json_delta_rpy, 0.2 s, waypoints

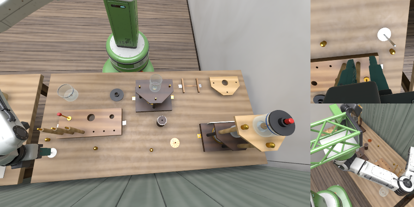R 872 -165 915, 0 1 -100, 21 -98 -1, 26. Base. Camera 828 247 1541, -31 4 -95, -7 100 7

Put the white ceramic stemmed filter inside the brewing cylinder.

{"arm": {"position": {"x": 8.3, "y": -45.6, "z": -24.4}, "rotation": {"roll": 0.0, "pitch": 0.0, "yaw": -2.5}}, "base": {"forward": 0.1, "left": 0.0, "turn_left": 0.0}}
